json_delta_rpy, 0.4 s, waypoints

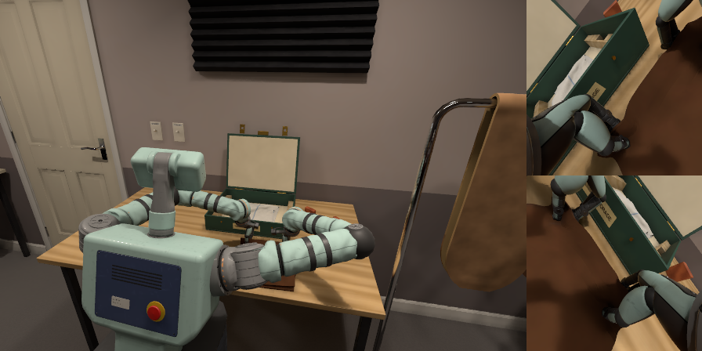R 498 -285 15, -20 -6 -98, 94 28 -20, 9, tips 13 30 104, 17 59 104, 3 44 105. L 511 -115 19, -19 2 -98, -98 8 19, 6, tips 12 -20 105, 19 -39 104, 3 -39 106. Base. Camera -382 -394 703, 90 22 -37, 24 -97 1

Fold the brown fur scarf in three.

{"right": {"position": {"x": 0.5, "y": -1.9, "z": -2.0}, "rotation": {"roll": 0.2, "pitch": 0.1, "yaw": -0.4}, "grip": 0.00, "thumb": {"thumb_x": 2.3, "thumb_y": 20.8, "thumb_z": -7.8}, "index": {"index_x": 0.0, "index_y": -4.3, "index_z": -0.7}, "middle": {"middle_x": 1.0, "middle_y": -12.8, "middle_z": -4.5}}, "left": {"position": {"x": 0.0, "y": 0.0, "z": 2.0}, "rotation": {"roll": 0.0, "pitch": -0.2, "yaw": 0.0}, "grip": 0.00, "thumb": {"thumb_x": 2.2, "thumb_y": -26.0, "thumb_z": -8.2}, "index": {"index_x": -3.4, "index_y": 13.5, "index_z": -6.8}, "middle": {"middle_x": 1.6, "middle_y": 8.8, "middle_z": -5.0}}, "base": {"forward": 0.1, "left": -0.4, "turn_left": 0.0}}
